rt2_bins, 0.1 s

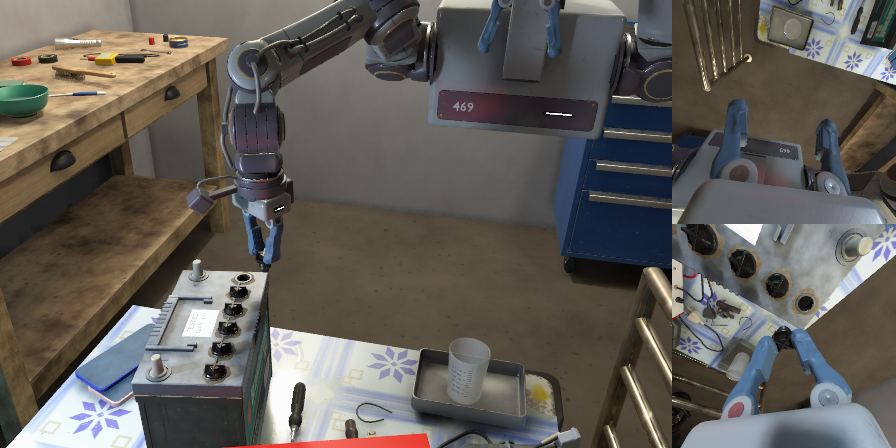R 453 -331 258, 0 0 -100, -53 -85 0, 16. L 311 -22 526, 0 0 -100, 0 -100 0, 72. Base. Camera 1138 -69 699, -85 -20 -48, -23 97 1

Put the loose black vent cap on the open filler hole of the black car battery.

0 128 122 127 127 128 145 254 128 128 128 128 128 128 0 128 128 128
